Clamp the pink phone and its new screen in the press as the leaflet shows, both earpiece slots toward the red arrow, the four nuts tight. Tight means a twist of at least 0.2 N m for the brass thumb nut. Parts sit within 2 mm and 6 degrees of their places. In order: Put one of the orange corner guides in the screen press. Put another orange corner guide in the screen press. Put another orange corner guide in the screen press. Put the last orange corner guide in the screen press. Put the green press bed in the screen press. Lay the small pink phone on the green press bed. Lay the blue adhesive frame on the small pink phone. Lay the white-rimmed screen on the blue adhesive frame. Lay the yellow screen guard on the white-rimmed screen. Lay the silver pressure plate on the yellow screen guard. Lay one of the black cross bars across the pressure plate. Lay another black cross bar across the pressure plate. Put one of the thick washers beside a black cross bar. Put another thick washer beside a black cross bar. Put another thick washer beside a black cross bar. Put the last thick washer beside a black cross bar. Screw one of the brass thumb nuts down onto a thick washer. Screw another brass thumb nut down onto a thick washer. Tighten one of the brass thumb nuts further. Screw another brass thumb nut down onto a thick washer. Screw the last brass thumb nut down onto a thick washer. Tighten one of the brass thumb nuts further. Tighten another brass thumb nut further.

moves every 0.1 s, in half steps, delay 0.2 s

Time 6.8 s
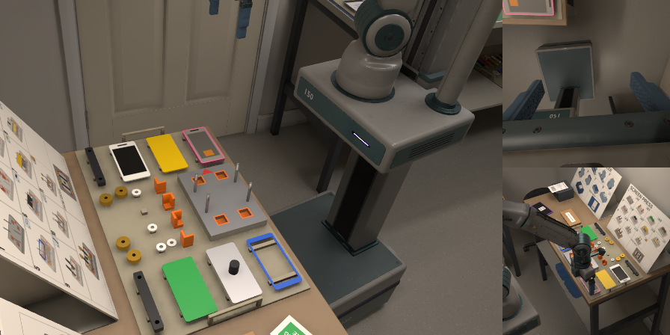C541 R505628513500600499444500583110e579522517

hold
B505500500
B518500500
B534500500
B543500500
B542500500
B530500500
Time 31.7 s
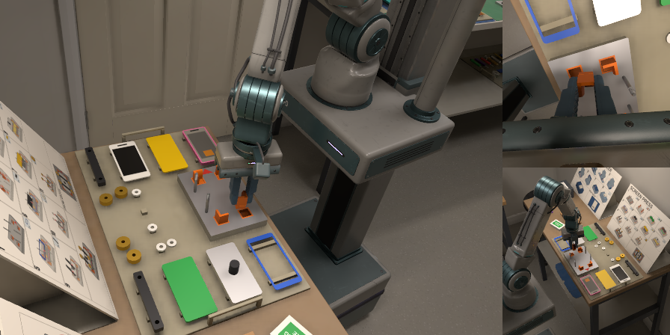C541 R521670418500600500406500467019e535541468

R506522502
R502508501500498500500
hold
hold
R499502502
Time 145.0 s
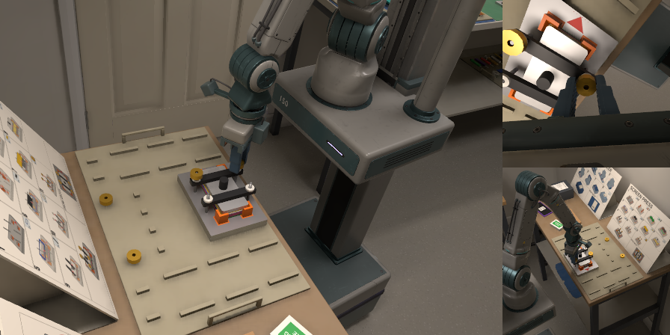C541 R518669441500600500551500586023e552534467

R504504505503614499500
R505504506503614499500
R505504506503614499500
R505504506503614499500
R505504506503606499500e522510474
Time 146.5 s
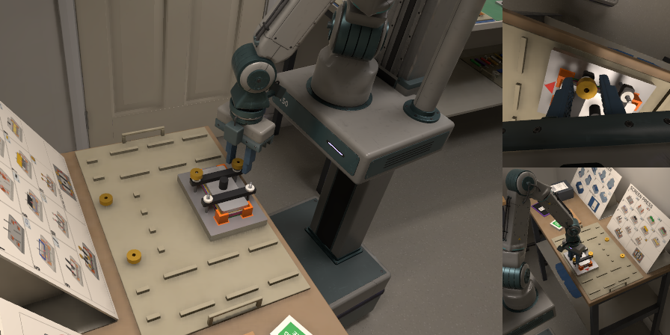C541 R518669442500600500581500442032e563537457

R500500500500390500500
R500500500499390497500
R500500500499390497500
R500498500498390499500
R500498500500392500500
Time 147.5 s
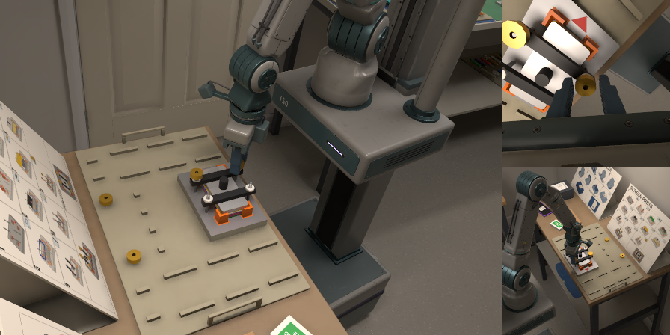C541 R518669442500600500521500598032e550534469

R500498500500390500500
R500498500500392500500
R500500500501392498500
R500500500501390498500
R498500499498390499500
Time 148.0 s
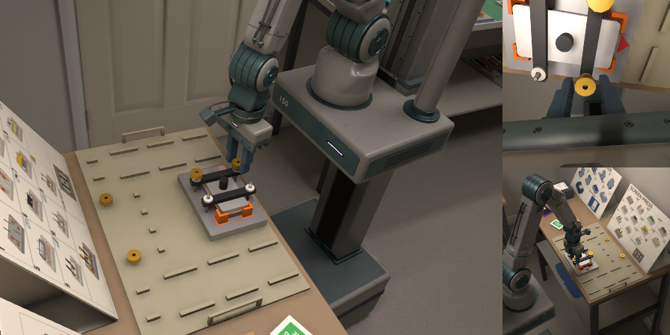C541 R518669442500600500427499569032e544533475

R500500500498390499500
R500500500500390500500
R500500500500390500500
R500500500500392500500
R499500502500392500500
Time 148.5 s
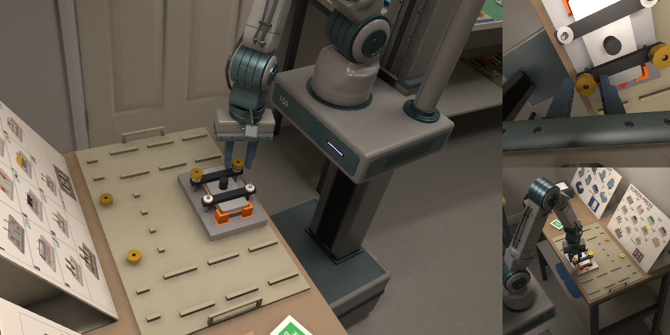C541 R518669442500600501404500473032e537534481

R498500499498390499500
R500498500498390499500
R500498500500390500500
R500500500499390502500
R498500499499390502500
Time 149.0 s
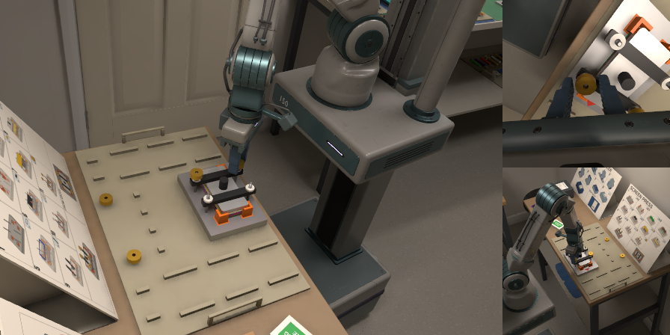C541 R518669442500600501474501404032e530536488

R499500502500392500500
R498500499500398500500
R498500499500436500500
R500500500500486500468
R502500501500544500500
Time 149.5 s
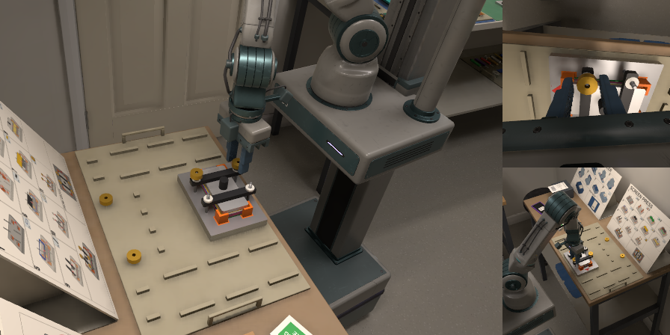C541 R518669442500600501568500426032e521541495

R499500504500588500500
R501500503501610498500
R501500503501614498500
R502500501500614500500
R502502501500614500500
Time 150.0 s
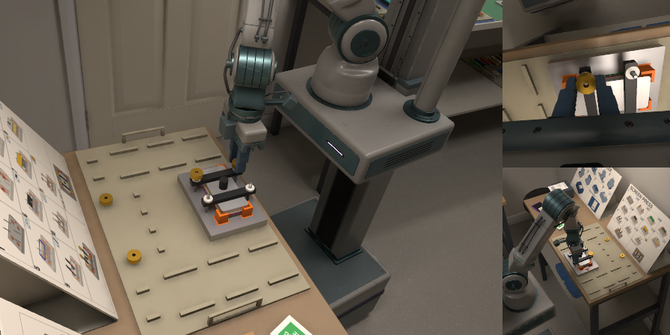C541 R518669442500600500531500405023e525539492

R502502501500612500500
R503502499501612498500
R503502499501612498500
R501502498501612498500
R501502498501612498500
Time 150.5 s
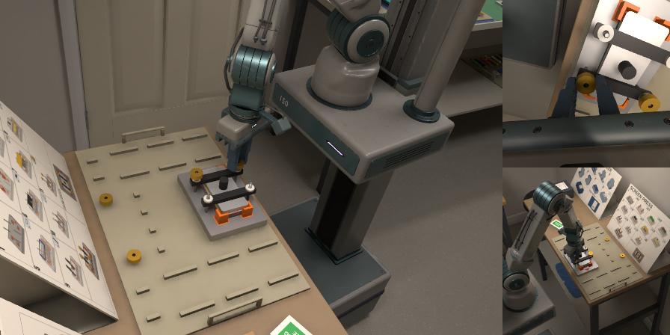C541 R518669442500600500432500427023e533535484

R501502498500612500500
R501502498502612501500
R499502497502612501500
R498502499500612500500
R498502499500612500500
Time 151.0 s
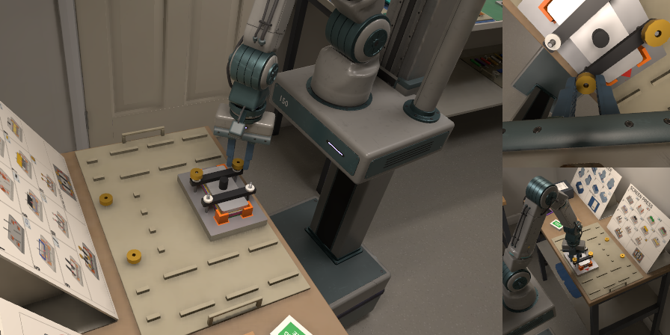C541 R518669442500600500402500522023e541534478

R498502499500612500500
R498502499502614501500
R497502501502614501500
R497504501502612501500
R496504502502612501500
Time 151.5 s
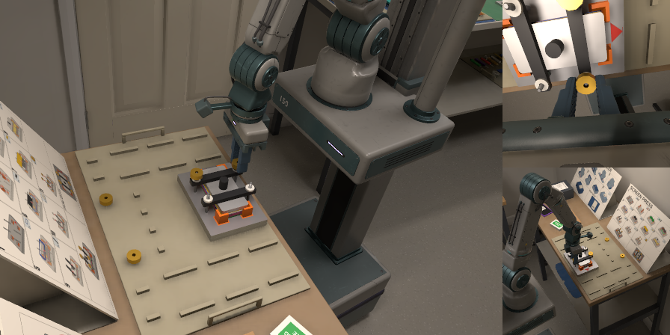C541 R519669442500600500470500595023e547533472

R498504503502612501500
R498504503502612501500
R498504503502612501500
R498504506502612501500
R498504506503614499500
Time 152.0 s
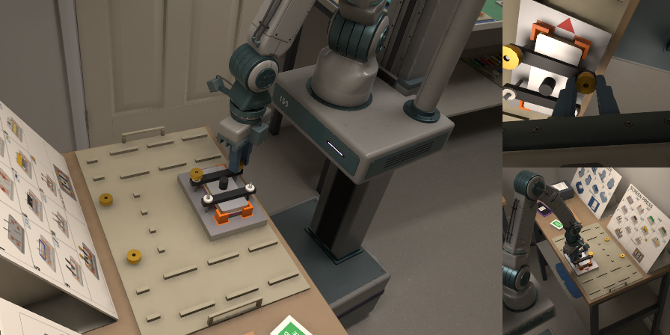C541 R519669441500600500568500574023e553534466

R500504507503614499500
R500504507503612499500
R503504507504612501500
R503504507503604499500
R503504507503566499500
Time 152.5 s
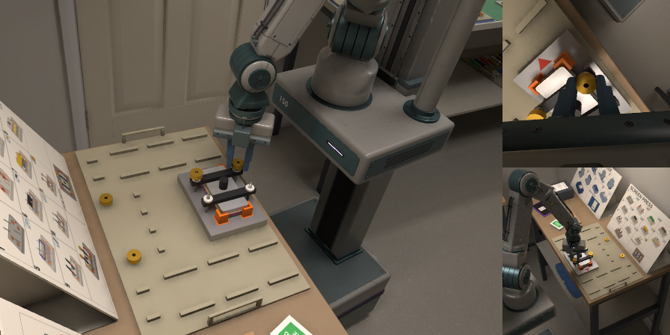C541 R518669441500600499598500478023e560536459

R503502507503524499500
hold
hold
R503504507503488499510
R503504507503470499509
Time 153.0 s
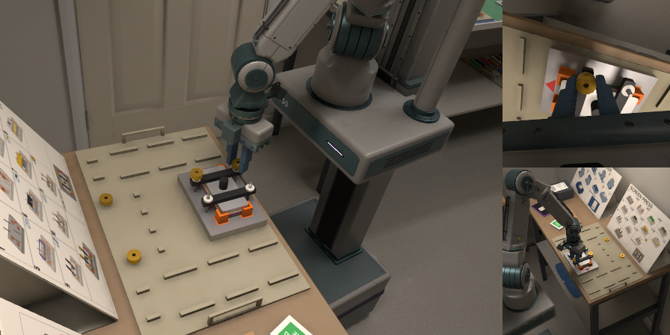C541 R518669441500600500575500433023e564537456

R501504503500438500500
R500502500500406500500
R500500500501392498500
R500498500501390498500
R500498500498390499500
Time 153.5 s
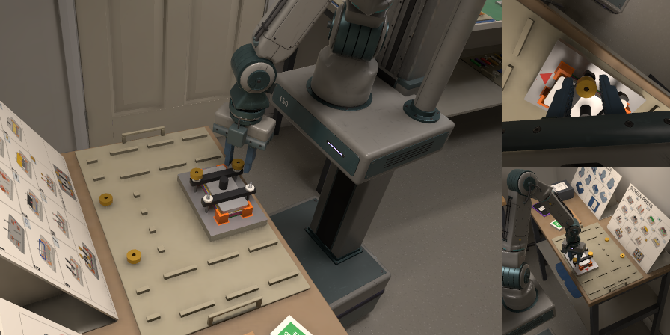C541 R518669442500600500596500471032e561536458

R500500500498390499500
R500500500498390499500
R500500500500390500500
R499500502500390500500
R500500500501390498500
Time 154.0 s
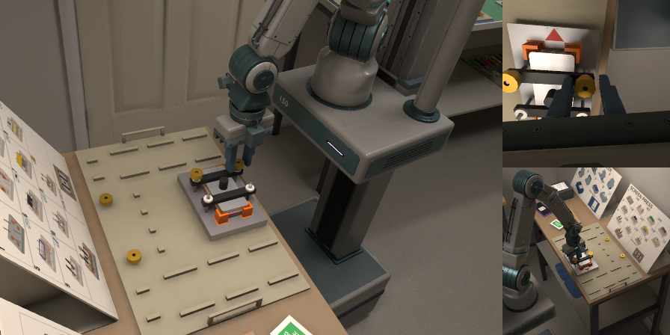C541 R518669442500600500574500568032e554534465

R498498499499390497500
R500498500498390499500
R500500500498390499500
R500500500500390500500
R500500500500390500500
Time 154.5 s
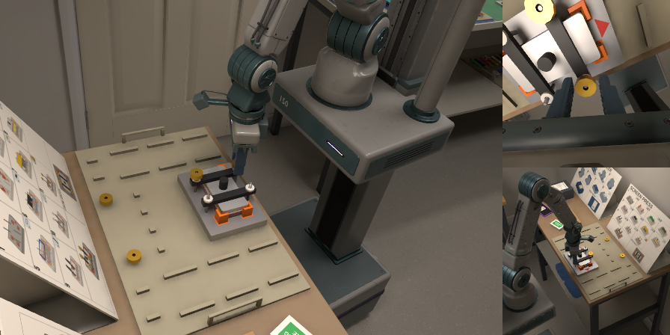C541 R518669442500600500480500598032e547534471

R500500500500390500500e470500526
R500500500500392500500
R497500501500392500500
R500500500500390500500
R500498500500390500500
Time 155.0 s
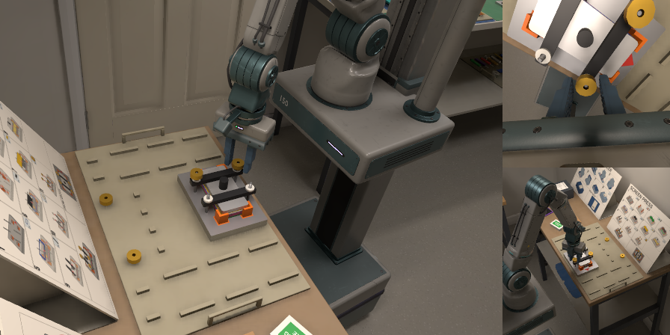C541 R518669442500600501406500533032e540534477

R500498500500390500500
R500500500500390500500
R500500500500390500500
R498500499500390500500
R497500501500390500500
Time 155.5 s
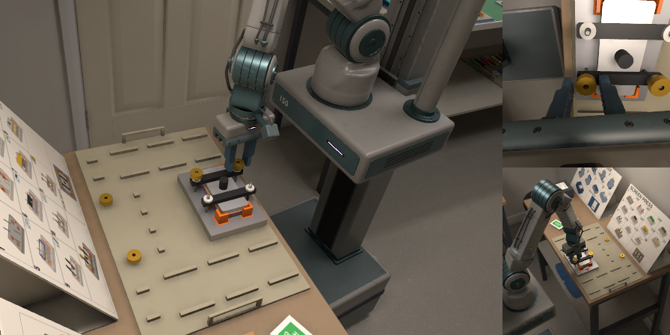C541 R518669442500600501423500436032e534535483

R500500500500392500500
R500498500500392500500
R500498500500390500500
R498500499500390500500
R497500501500398500500
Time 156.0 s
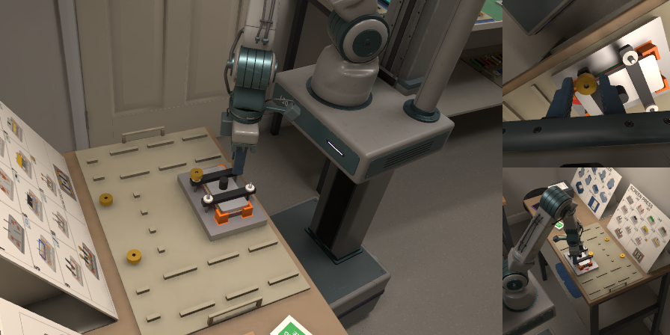C541 R518669442500600501515501401032e526538490

R500500500500436500500
R502500501500484500468
R500500500500542500500
R499500502500590500500
R499500502500610500500
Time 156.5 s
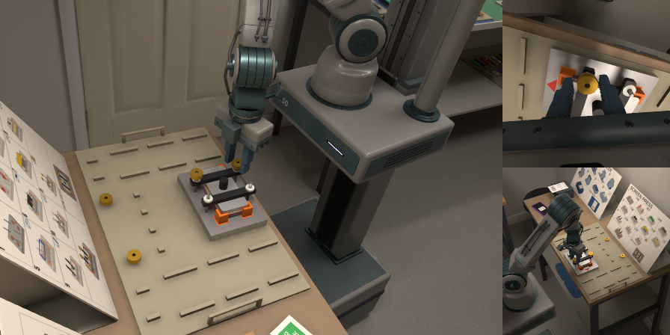C541 R519669442500600500575500433024e520541496

R501500503501614498500
R502502501500614500500
R502502501500612500500
R502502501500612500500
R502502501500612500500
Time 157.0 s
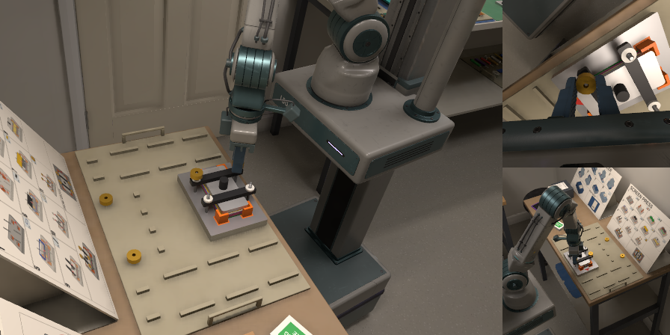C541 R518669442500600500489500401023e528537489

R500502500501612498500
R500502500501612498500
R500502500500612500500
R501502498500612500500
R500502500500612500500
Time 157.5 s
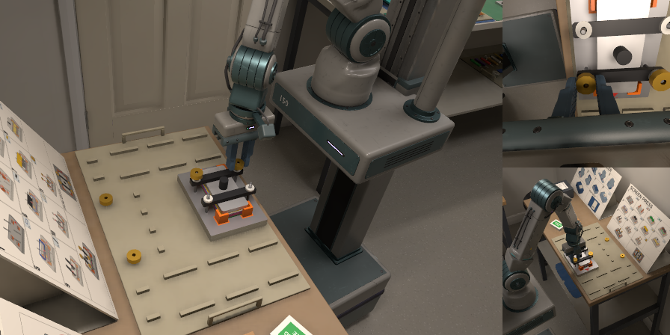C541 R518669442500600501408500460023e536535482

R500502500500610500500
R498504499500612500500
R498504499500612500500
R498504499502612501500
R497504501502612501500
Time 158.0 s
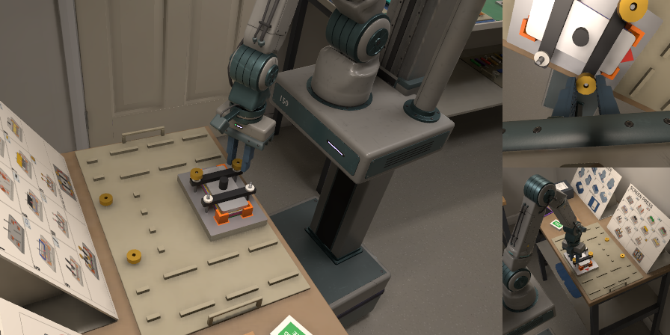C541 R519669442500600500419500559023e542533476

R497504501500612500500
R499504502500612500500
R499504502502612501500
R498504503502612501500
R498504503502612501500
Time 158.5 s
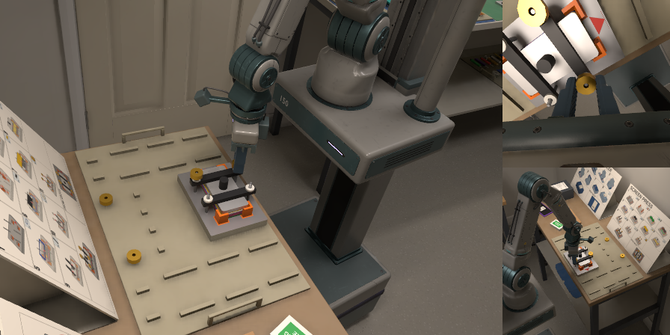C541 R519669442500600500511500599023e549533470

R499504504502612501500
R499504504502612501500
R499504504503612499500
R501504506503612499500
R501504506502612501500
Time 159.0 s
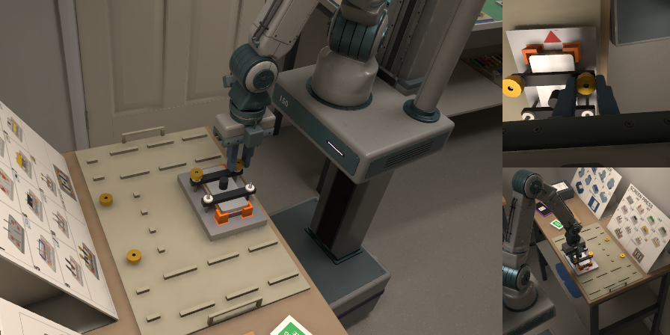C541 R518669441500600500591500541023e556534463

R501504506503612499500
R503504507503604499500
R503504507503566499500
hold
hold
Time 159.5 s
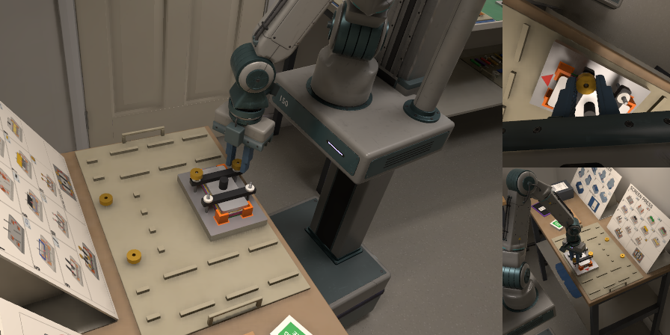C541 R518669441500600500582500443023e563537456

hold
R504504505503488499510
R504506505503470499509
R504506505501436498500
R499502502500406500500
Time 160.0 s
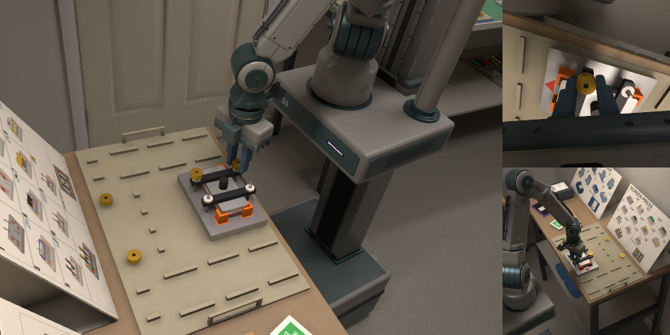C541 R518669441500600500577500436025e564537456

R499498502500392500500
R500498500501390498500
R500500500499390497500
R500500500498390499500
R500500500498390499500
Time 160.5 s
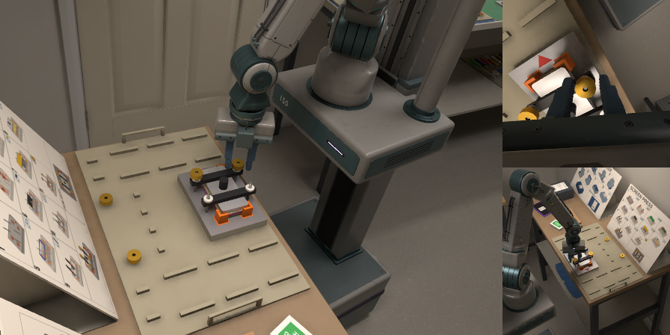C541 R518669442500600501599500513032e558535461

R500500500500390500500
R498500499500390500500
R500498500498390499500
R500498500499390497500
R499500502501390498500
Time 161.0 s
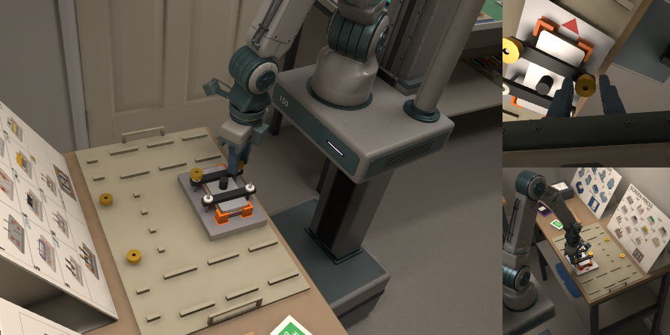C541 R518670442500600501539499592032e551534467

R500500500500390500500
R500500500498390499500
R500500500498390499500
R500500500500390500500
R500500500500390500500e472502527
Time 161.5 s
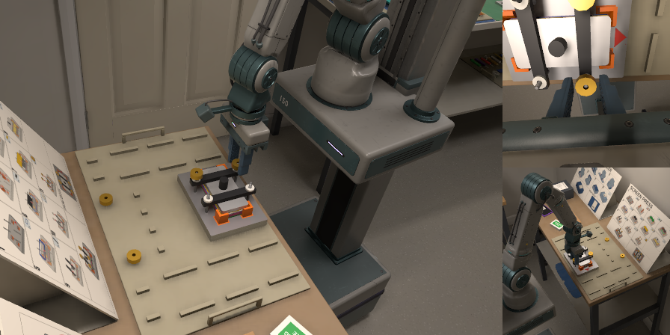C541 R518669442500600500441500581032e544534473

R500500500500390500500
R497500501500390500500
R500500500500390500500
R500498500498392499500
R500498500500392500500
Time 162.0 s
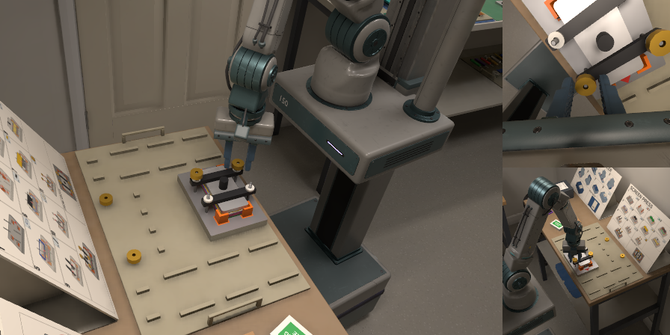C541 R518670442500600501400500490032e537534479

R498500499500390500500
R498500499500390500500
R499500502500390500500
R500500500500390500500
R500500500500390500500
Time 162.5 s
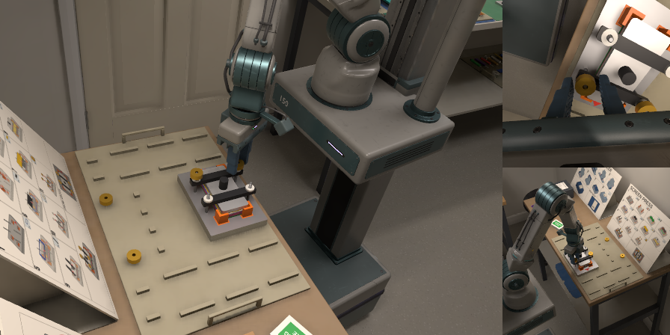C541 R518670442500600501457501410032e530536486

R498498499498390499500
R500498500498390499500
R500500500499398502500
R500500500499436502500
R500500500500486500468
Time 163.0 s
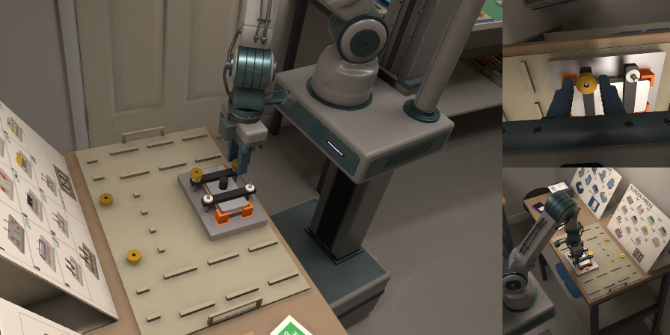C541 R518669442501600501555500417032e521540494

R499500502501544498500
R500500500501588498500
R499502502500610500500
R499502502500614500500
R502502501500614500500
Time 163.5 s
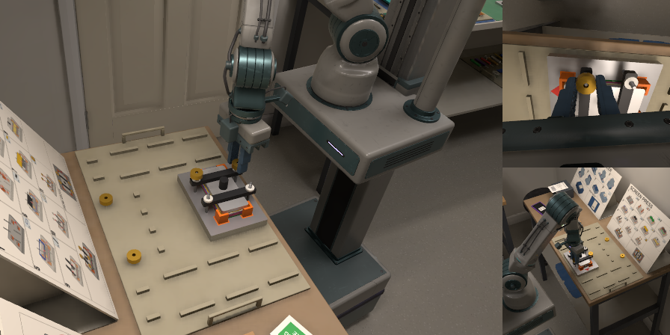C541 R518669442501600500552500415023e522540494

R502502501500614500500
R502502501501612498500
R502502501501612498500
R500502500501612498500
R500502500503612499500
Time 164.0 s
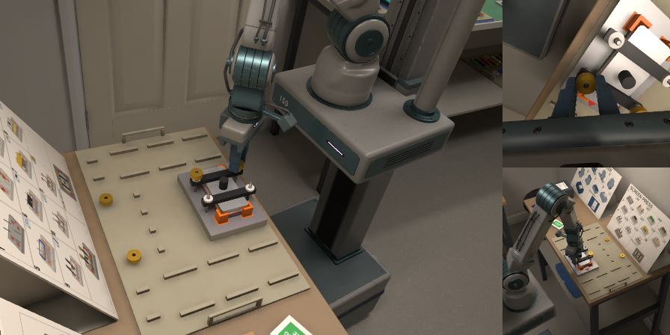C541 R518669442500600500452500412023e531536486

R501502498503612499500
R501504498500614500500
R501504498500612500500
R500504500500612500500
R498504499500612500500
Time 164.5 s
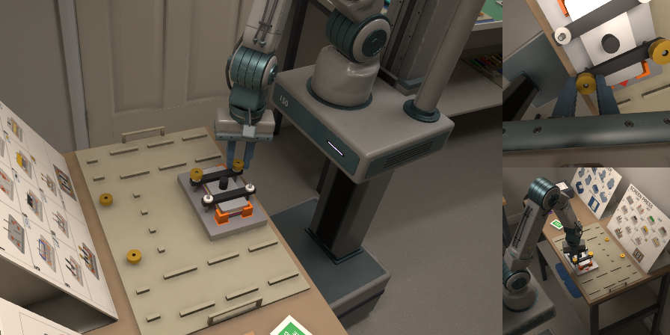C541 R518669442500600501400500499023e538534479

R498504499500612500500
R498504499502612501500
R498504499502612501500
R497504501502612501500
R499504502502612501500
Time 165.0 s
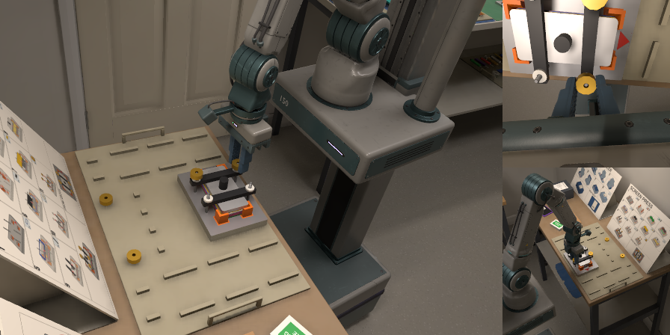C541 R519669442500600500448500586023e545533473

R499504502502614501500
R498504503502614501500
R498504503502612501500
R499504504502612501500
R499504504502612501500
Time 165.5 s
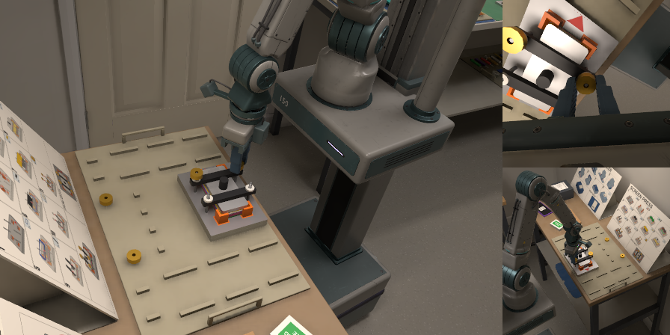C541 R518669441500600500549500587023e551534467

R499504504502612501500
R501504506503612499500
R501504506503614499500
R501504506503614499500e524510473
R501504506503604499500
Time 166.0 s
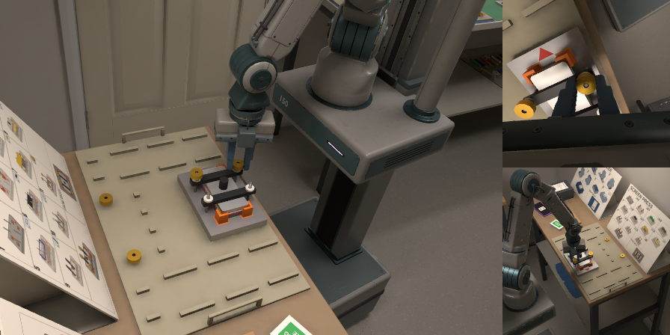C541 R518669441500600500600500502023e558535461

R503504507503566499500
hold
R504504505503504499500
hold
hold
